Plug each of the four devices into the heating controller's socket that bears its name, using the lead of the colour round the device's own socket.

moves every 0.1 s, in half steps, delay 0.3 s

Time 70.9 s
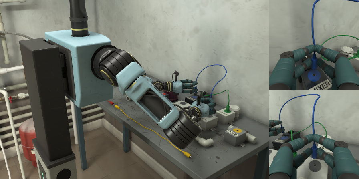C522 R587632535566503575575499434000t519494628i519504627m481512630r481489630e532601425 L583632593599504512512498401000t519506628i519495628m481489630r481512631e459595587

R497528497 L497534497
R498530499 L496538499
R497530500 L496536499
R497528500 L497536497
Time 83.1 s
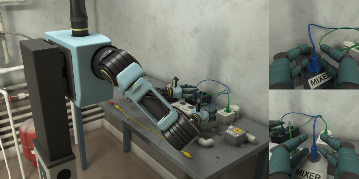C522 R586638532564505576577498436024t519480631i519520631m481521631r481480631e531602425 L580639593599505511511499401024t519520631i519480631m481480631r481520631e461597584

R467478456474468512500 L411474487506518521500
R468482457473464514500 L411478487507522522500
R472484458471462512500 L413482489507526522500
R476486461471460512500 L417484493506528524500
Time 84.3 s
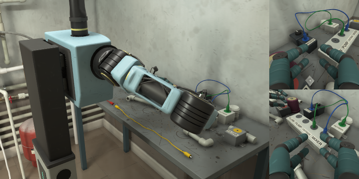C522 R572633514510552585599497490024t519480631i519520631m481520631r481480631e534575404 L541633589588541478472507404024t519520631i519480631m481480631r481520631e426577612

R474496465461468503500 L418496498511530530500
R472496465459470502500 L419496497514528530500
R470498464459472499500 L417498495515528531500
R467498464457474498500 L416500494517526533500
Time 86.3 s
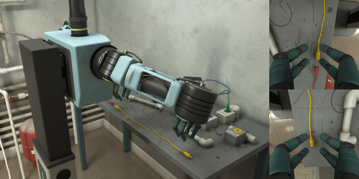C522 R548642479497600502587501550024t519480631i519520631m481520631r481480631e536569405 L478643582506600495419502441024t519520631i519480631m481480631r481520631e412556615

L493510499505502504500
hold
hold
R498498499 L498500499
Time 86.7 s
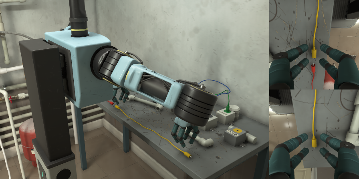C522 R547646478499600500585501552024t519480631i519520631m481520631r481480631e535570405 L476647582500600500417500444024t519520631i519480631m481480631r481520631e415558615

hold
hold
hold
R500500500 L501502498
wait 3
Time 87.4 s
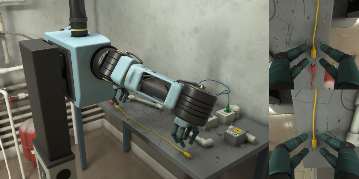C522 R547646478499600500585501553024t519480631i519520631m481520631r481480631e535570405 L476647581500600501417500444024t519520631i519480631m481480631r481520631e416558615

hold
R497506497500498497500 L497504500
R498514496500494497500 L497512500
R498524496501492498500 L499522502500498500500
R498532496501492498500 L499530502
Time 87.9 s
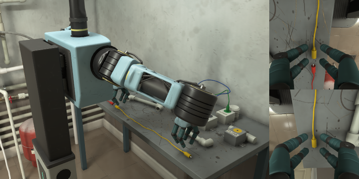C522 R547646478500600500585500553024t519480631i519520631m481520631r481480631e535571405 L476647581500600501417500444024t519520631i519480631m481480631r481520631e417558615

R497538497 L499536502
R497540497500496500500 L497538500e506524500
R498538499 L497534500e500526500
R498532499 L498528499e498528499
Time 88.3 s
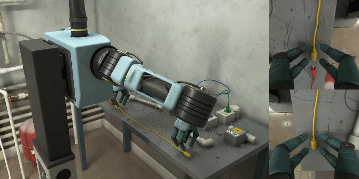C522 R547651477501600500583499556024t519480631i519520631m481520631r481480631e535572405 L476652582500600500418500443024t519520631i519480631m481480631r481520631e418560615

R497522500 L498520499e501520498
R498514499 L498514499e500510500
Le503504500
hold
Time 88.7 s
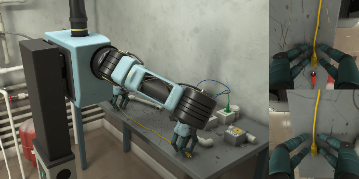C522 R547657477500600500582500557024t519480631i519520631m481520631r481480631e536574407 L476657582500600500418500443024t519520631i519480631m481480631r481520631e419564615

hold
Rt500505500i500494500m500495500r500506500 Lt500495500i500505500m500504500r500496500
Li500509500
Rt500505500m500495500 Lt500495500i500504500m500505500r500496500
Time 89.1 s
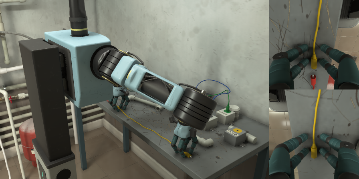C522 R547658477500600500582500557024t519480631i519520631m481520631r481480631e536574407 L476658582500600500418500443024t519520631i519480631m481480631r481520631e419564615

Rt500505500i500495500m500495500r500506500 Lt500495500i500504500m500505500r500496500
Rt500501500i500498500m500499500r500502500 Lt500495500i500503500m500504500r500496500
Rt500512494i500481491m500481491r500519491 Lm500504500r500496500
Rt500522488i500467479m500466479r500534479 Lt500497499i500504499m500504499r500496499
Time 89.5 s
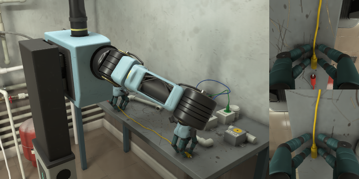C522 R547658477500600500582500557012t519485631i519514631m481515631r481486631e536574407 L476658582500600500418500443013t519515631i519486631m481485631r481516631e419564615

Rt500525485i500464473m500461472r500539472 Lt500490495i500515493m500517492r500484493
Rt500521488i500469477m500463475r500537474 Lt500484491i500525486m500527485r500473485
Lt500484491i500524486m500528484r500471484
Rt499523486i500467474m500461471r500539470 Lt500483491i500525484m500530482r500469482
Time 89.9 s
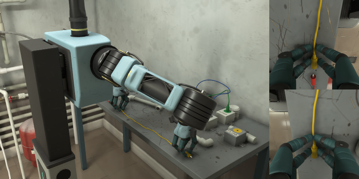C522 R547658477500600500582500557000t519492628i519506628m481512630r481489630e536574407 L476658582500600500418500443000t519508629i519492629m481488630r481513631e419564615

Rt499525484i500465471m500459468r500541467 Lt500475484i500535472m500540469r500459469
Lt500475483i500536470m500541467r500458467
R497496500i500465470m500458467r500542466 L497496500t500474483i500536470m500541467
R497492500 L497492500i500536470m500541467
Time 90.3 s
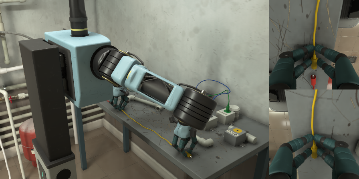C522 R547658477500600500582500557000t519492628i519506628m481512630r481489630e536574407 L476658582500600501418500443000t519507629i519493628m481489630r481512630e419565615

R497484500 L498486499
R498478499 L498478499
R496468502 L501468496
R495458503 L502458494
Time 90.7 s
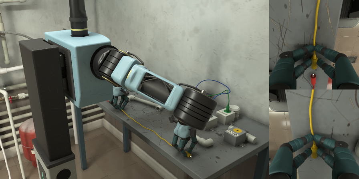C522 R547656477500600500582500557000t519492628i519506628m481512630r481489630e536574407 L476656582500600500418500443000t519507629i519493628m481489630r481512630e418564615

R492450509 L505450491
R491446511 L505444488
R491448511 L505448488
R492456506 L503456490
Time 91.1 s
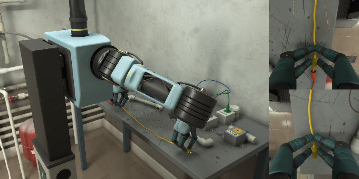C522 R546650478500600500582499557000t519492628i519506628m481512630r481489630e536572406 L477650581500600500418500443000t519506628i519495628m481489630r481512630e417562615

R495470503 L504472493
hold
L500494497
hold
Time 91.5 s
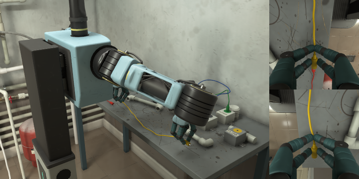C522 R545643479501600500582499557000t519492628i519506628m481512630r481489630e536570405 L478643579500600500418500443000t518506628i519495628m481489630r481512630e416560615

hold
hold
R499484504500502500500 L504482498497498497500
R502466510499504502500 L512464495494496495500
R513444519500508503500 L528442492488494490500
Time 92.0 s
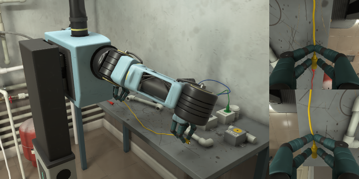C522 R545643479500600500582500557000t519492628i519506628m481512630r481489630e536570405 L478643579500600500418500443000t518506628i519495628m481489630r481512630e416560615

R528430526503512505500 L543430492482490484500
R547426532509516508500 L559426495474486478500
R562430532513520509500 L572428498470484474500
R572440530518524510500 L580438502466482472500e490488499
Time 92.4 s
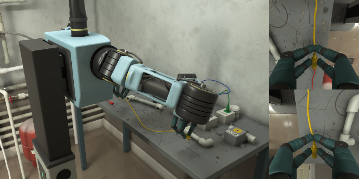C522 R548634483499600501585501553000t519492628i519506628m481512630r481489630e537569407 L483634578506600493420501440000t518506628i519495628m481489630r481512630e414558615

R576450525522524508500 L581448503466480469500
R578458522525526508500 L581456506465480467500
R581464519526526506500 L580464508465480467500
R581468516530526505500 L579470509465478467500
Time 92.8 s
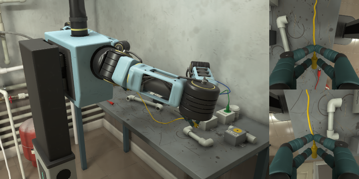C522 R558625487494599509590501543000t519492628i519506628m481512630r481489630e539568409 L494625578520596479426501433000t518506628i519495628m481489630r481512630e413556615

R581472516531528503500 L579476509465478467500
R582476515534528503500 L579478509465478467500
R582480515538530501500 L576482509466476469500
R579484512540530500500 L574486508468476467500
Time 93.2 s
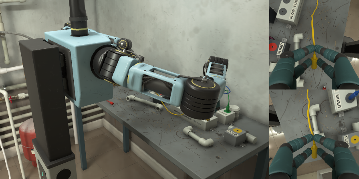C522 R571620491493596526596499530000t519492628i519505628m481512630r481489630e539567409 L508619579539585464434499425000t518505628i519495628m481489630r481512630e413558615

R577488511541530498500 L573492507469476468500
R573490510541530495500 L569494506472476468500
R570494510541530495500 L566498503475476471500
R565496510541532492500 L560500501476476472500
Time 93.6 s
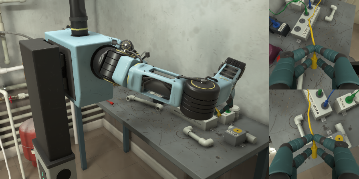C522 R587617494498587549599496511000t519492628i519505628m481512630r481489630e538568408 L523616580560567455444494417000t518505628i519495628m481489630r481512630e415562615

R560500509541532492500 L559504498479476472500
R553504508539532491500 L555506497482476474500
R548504509539532491500 L552508494485474474500
R540506508539534488500 L548510493487474476500
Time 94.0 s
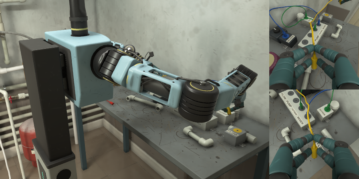C522 R598616497511574566599492492000t519492628i519505628m481512630r481489630e537569407 L534615581575550456455491411000t518506628i519493629m481489630r481512630e418567615

R536508507537536487500i500465471 L547512490487474476500
R529512506536536486500 L544514488489474475500
R522514505533536486500 L542516488492474475500
R516516506533536486500 L539518485495474475500e534540484
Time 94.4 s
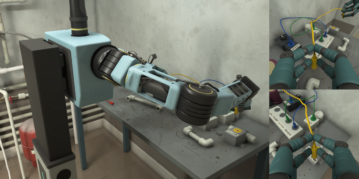C522 R605617498526560576596491475000t519492628i519505628m481512630r481489630e535570405 L542616580585538463464489407000t518506628i519493629m481489630r481512630e423572614

R510518503531538485500 L535522483497474476500e537544481
R503520503531538485500 L535524483499474476500
R499522502530538483500 L534524482501472477500
R492522501530538483500 L534526479502470479500
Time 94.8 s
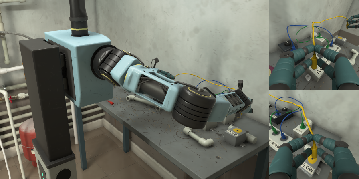C522 R609619499546542578588490454000t519492628i519505628m481512630r481489630e534572403 L549618579594525475477489403000t519505628i519493629m481489630r481512630e428578611

R490526499530540483500e497538510 L531528476504468480500
R488530498530540483500 L529532475507468482500
R488534498529538485500 L526534475507468485500
R490536499526532488500 L524536478508470488500
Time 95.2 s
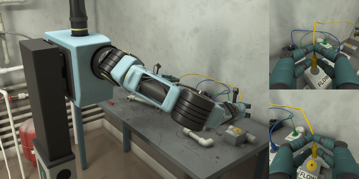C522 R609622499565525572575493435000t519493628i519503627m481512630r481489630e533574404 L555622576599513490491492401000t519505628i519493629m481489630r481512630e435586607

R492536504522528490500 L520538483506472490500i500537469
R496532505516522490500 L513534488504478493500
R498528506511516493500 L508528494504484495500
R497516503507510495500 L504518495503490497500
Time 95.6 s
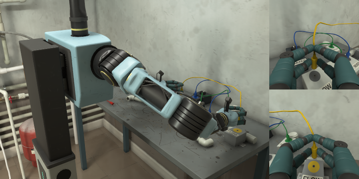C522 R608629499580508560560499420000t518493628i519503627m481512630r481489630e533584408 L561629573599505509510496401000t519505628i519493629m481489630r481512630e443593600

hold
hold
R497498500
hold
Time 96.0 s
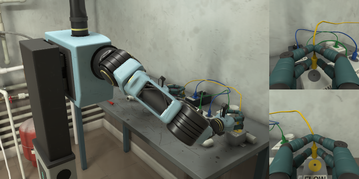C522 R609632500583504555555501417000t518493628i519503627m481512630r481489630e533589411 L562632573599503515515497401000t518505628i519493629m481489630r481512630e445597596

hold
hold
hold
R496498502 L496498502
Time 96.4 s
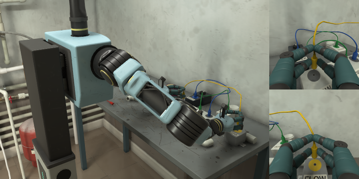C522 R609632500583504555555501417000t518493628i519503627m481512630r481489630e533589411 L562632573599503515515497401000t518505628i519493629m481489630r481512630e446597596

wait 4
R497506497 L499508502
R497516497 L500518500
R497524497 L498528499
R497528497 L498534499
